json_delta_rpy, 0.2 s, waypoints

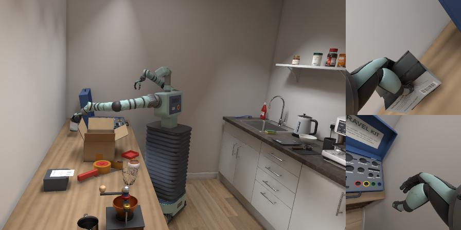R 502 -136 398, 0 0 -100, 100 0 0, 34, tips 12 16 104, 18 62 105, 3 62 105. L 599 589 115, 14 10 -98, -81 -57 -17, 39, tips 14 -18 104, 17 -75 107, 3 -64 106. Base. Camera -1180 2030 733, 48 -85 -21, -86 -50 9

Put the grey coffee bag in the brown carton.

{"right": {"position": {"x": -0.2, "y": -0.1, "z": 0.0}, "rotation": {"roll": -0.1, "pitch": 0.0, "yaw": 0.0}, "thumb": {"thumb_x": 0.2, "thumb_y": -0.5, "thumb_z": -0.1}, "index": {"index_x": 0.8, "index_y": -0.5, "index_z": 0.4}, "middle": {"middle_x": 0.0, "middle_y": 0.5, "middle_z": 0.3}}, "left": {"position": {"x": -0.7, "y": -0.8, "z": 49.0}, "rotation": {"roll": 0.0, "pitch": 0.0, "yaw": -2.5}, "grip": 0.27, "thumb": {"thumb_x": -0.1, "thumb_y": -7.7, "thumb_z": -1.5}, "index": {"index_x": 0.0, "index_y": 1.5, "index_z": 0.0}, "middle": {"middle_x": 0.6, "middle_y": 6.1, "middle_z": -1.1}}, "base": {"forward": 0.1, "left": -0.2, "turn_left": 0.0}}
